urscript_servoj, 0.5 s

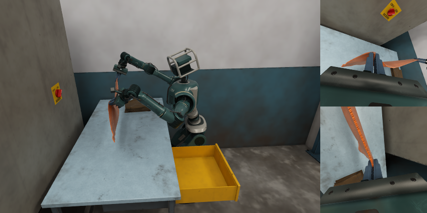R joints 120 -1 -77 44 -93 100 -52, 577 7 1219, 41 7 -91, 90 13 42, 3. L joints 103 78 -62 77 112 -77 10, 511 466 1217, 74 -45 -50, -17 -85 50, 5. Torso joints 327. Base. Camera 199 1582 1686, 1 -91 -41, -100 -1 -1
servoj([2.0888, -0.0254, -1.3435, 0.7635, -1.6214, 1.7427, -0.9052]) # right
rq_move(247) # right
servoj([1.8047, 1.3624, -1.0902, 1.3495, 1.9614, -1.3429, 0.1663]) # left
rq_move(244) # left
set_torso([0.327])
set_base([0.000, 0.000, 0.0000])

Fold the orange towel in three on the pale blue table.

servoj([2.0891, -0.0248, -1.3436, 0.7658, -1.6223, 1.7421, -0.9040]) # right
rq_move(253) # right
servoj([1.8054, 1.3629, -1.0904, 1.3497, 1.9602, -1.3434, 0.1682]) # left
rq_move(255) # left
